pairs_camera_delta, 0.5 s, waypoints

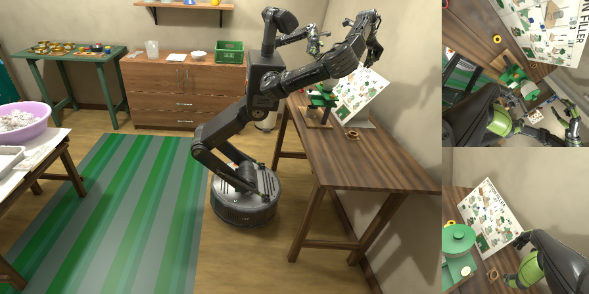R 645 -372 1083, -3 80 60, 89 -25 38, 60, tips 15 10 124, 23 84 125, 7 84 125, -10 40 66, -22 39 59. L 569 -553 1341, -4 42 -91, 3 -91 -42, 28, tips 15 -25 124, 24 -68 126, 7 -68 125, -10 -40 66, -21 -39 59. Base. Camera 1476, 3 -80 -60

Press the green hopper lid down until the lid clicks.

done
